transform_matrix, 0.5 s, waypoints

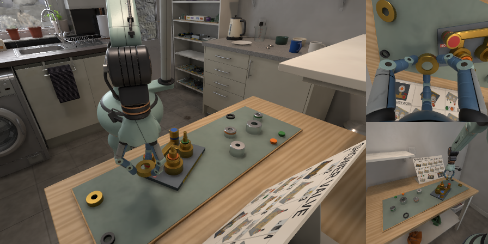R 503 -112 107, 1 0 -100, 5 100 0, 43, tips 0 -29 146, 26 15 146, -26 15 146. Base. Camera 901 -203 469, -77 39 -51, 46 89 -2
matrix: -0.999 0.046 0.005 0.503 0.046 0.999 -0.002 -0.112 -0.005 -0.002 -1.000 0.107; gripper: 0.043; thumb: 0.000 -0.029 0.146; index: 0.026 0.015 0.146; middle: -0.026 0.015 0.146
base: 0.000 0.000 0.000

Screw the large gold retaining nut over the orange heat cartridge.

matrix: -0.633 -0.774 0.003 0.476 -0.774 0.633 0.003 -0.044 -0.004 0.000 -1.000 0.142; gripper: 0.029; thumb: 0.000 -0.013 0.140; index: 0.004 0.004 0.136; middle: -0.004 0.003 0.136
